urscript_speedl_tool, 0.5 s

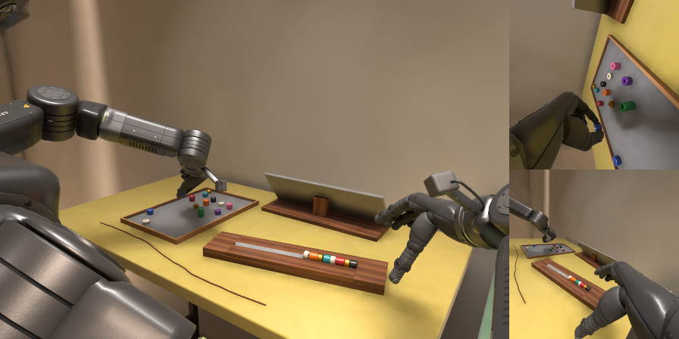R 211 272 534, -46 81 36, 12 -35 93, 96, tips 15 -12 123, 21 106 124, 4 106 125, -13 107 122, -28 104 102. L -197 338 986, -60 74 31, -45 1 -89, 6, tips 15 -31 125, 16 -60 126, 6 -44 71, -10 -40 63, -22 -39 57. Base. Camera 407, 0 27 96, 100 0 0

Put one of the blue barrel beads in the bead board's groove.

speedl(in_tool([0.000, 0.000, 0.000, 0.00, 0.00, 0.00]), a=5) # right
rq_move(0) # right
set_thumb([0.000, 0.000, 0.000]) # right
set_index([0.000, 0.000, 0.000]) # right
set_middle([0.000, 0.000, 0.000]) # right
set_ring([0.000, 0.000, 0.000]) # right
set_little([0.000, 0.000, 0.000]) # right
speedl(in_tool([0.192, 0.081, -0.165, -0.02, 0.95, -0.06]), a=5) # left
rq_move(255) # left
set_thumb([0.000, 0.000, 0.000]) # left
set_index([0.000, 0.000, 0.000]) # left
set_middle([0.000, 0.000, 0.000]) # left
set_ring([0.000, 0.000, 0.000]) # left
set_little([0.000, 0.000, 0.000]) # left
set_base([0.000, 0.000, 0.000])
